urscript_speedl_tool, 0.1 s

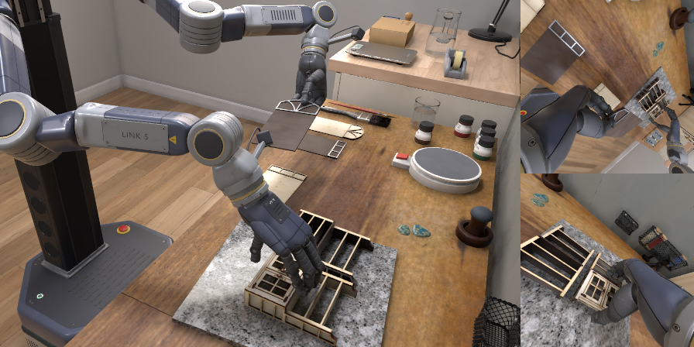R 59 489 492, 0 100 0, 88 0 -47, 81, tips 16 -2 125, 21 95 126, 4 95 125, -13 96 122, -28 96 107. L 119 376 885, -40 19 -90, -29 -95 -8, 0, tips 16 -38 124, 21 -54 125, 5 -52 125, -13 -50 122, -27 -51 110. Camera 548, 3 54 84, 100 -5 0

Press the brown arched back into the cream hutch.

speedl(in_tool([0.005, -0.002, 0.064, 0.00, 0.00, 0.00]), a=5) # right
rq_move(38) # right
set_thumb([0.000, 0.000, 0.000]) # right
set_index([0.000, 0.000, 0.000]) # right
set_middle([0.000, 0.000, 0.000]) # right
set_ring([0.000, 0.000, 0.000]) # right
set_little([0.000, 0.000, 0.000]) # right
speedl(in_tool([0.000, 0.000, 0.000, 0.00, 0.00, 0.00]), a=5) # left
rq_move(255) # left
set_thumb([0.000, 0.000, 0.000]) # left
set_index([0.000, 0.000, 0.000]) # left
set_middle([0.000, 0.000, 0.000]) # left
set_ring([0.000, 0.000, 0.000]) # left
set_little([0.000, 0.000, 0.000]) # left
